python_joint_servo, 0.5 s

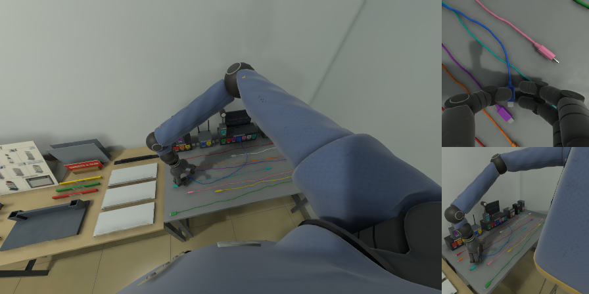R joints 87 0 -122 96 -71 -5 61, 602 89 794, -1 -21 -98, -59 79 -17, 11, tips 0 -18 158, 15 15 160, -15 16 160. Torso joints 814. Base. Head -12 50. Camera 133 -17 1625, 62 -13 -77, -21 -98 0
arm.servo_j([1.514, -0.008, -2.121, 1.674, -1.241, -0.082, 1.064])
arm.gripper.move(0.011)
arm.move_thumb(0.000, -0.018, 0.158)
arm.move_index(0.015, 0.015, 0.160)
arm.move_middle(-0.015, 0.016, 0.160)
torso.move(0.814)
base.move(0.000, 0.000, 0.000)
head.move(-0.210, 0.874)

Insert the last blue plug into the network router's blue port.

arm.servo_j([1.513, -0.016, -2.124, 1.667, -1.252, -0.079, 1.070])
arm.move_thumb(0.000, -0.018, 0.159)
arm.move_middle(-0.015, 0.015, 0.160)
